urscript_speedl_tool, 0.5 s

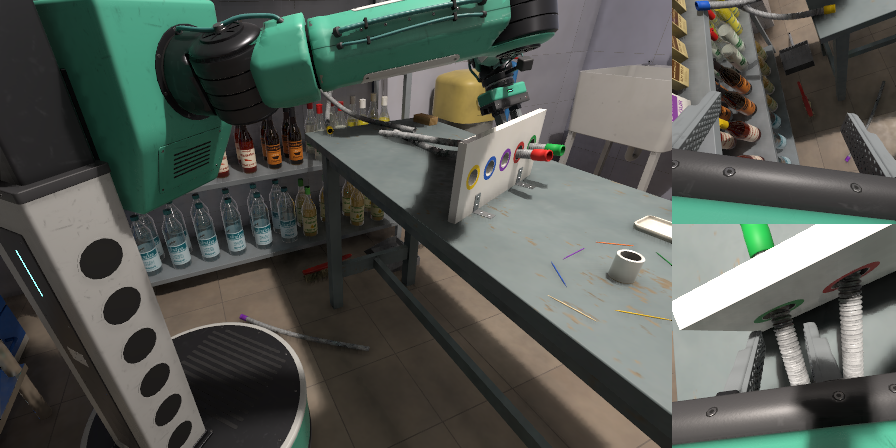R 421 253 837, 29 87 -40, -88 8 -46, 36. L -460 -3 1250, 66 68 32, 3 40 -91, 110. Camera 1148, -2 50 87, 100 3 0

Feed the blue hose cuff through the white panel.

speedl(in_tool([-0.087, 0.011, -0.145, -0.14, -0.08, 0.24]), a=5) # right
rq_move(171) # right
speedl(in_tool([-0.001, -0.001, 0.000, 0.00, 0.00, 0.00]), a=5) # left
rq_move(0) # left
